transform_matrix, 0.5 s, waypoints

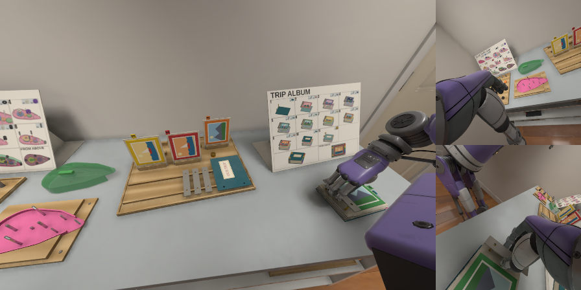R 222 -488 60, 1 2 -100, 18 98 2, 18, tips 15 30 125, 21 64 125, 4 63 125, -13 61 122. L 290 380 362, 0 0 -100, -100 0 0, 96, tips 15 12 123, 21 -106 124, 4 -106 125, -13 -107 122. Base. Head -29 39. Camera 177 -42 451, 68 -38 -63, -49 -87 0
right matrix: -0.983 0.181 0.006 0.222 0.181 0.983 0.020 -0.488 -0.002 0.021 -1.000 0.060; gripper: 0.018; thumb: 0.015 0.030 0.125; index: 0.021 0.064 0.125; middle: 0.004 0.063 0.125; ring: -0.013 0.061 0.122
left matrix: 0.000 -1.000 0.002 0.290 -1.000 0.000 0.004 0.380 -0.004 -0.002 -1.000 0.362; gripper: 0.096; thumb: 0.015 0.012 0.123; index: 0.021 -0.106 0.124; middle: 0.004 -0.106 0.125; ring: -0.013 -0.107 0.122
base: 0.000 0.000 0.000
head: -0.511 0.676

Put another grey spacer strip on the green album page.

right matrix: -0.983 0.182 0.006 0.222 0.182 0.983 0.019 -0.488 -0.002 0.020 -1.000 0.055; gripper: 0.004; thumb: 0.015 0.034 0.124; index: 0.021 0.062 0.124; middle: 0.004 0.062 0.125; ring: -0.012 0.060 0.122
